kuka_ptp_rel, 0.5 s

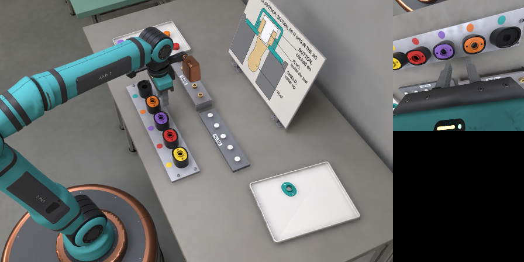R joints -35 -18 118 0 80 18, 392 235 945, 0 0 -100, -29 96 0, 34. Camera 407 -778 2003, 6 63 -78, 99 -13 -4

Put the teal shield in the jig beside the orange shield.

PTP_REL {A1 14.68, A2 3.95, A3 -3.22, A4 -0.21, A5 -0.71, A6 -15.79}
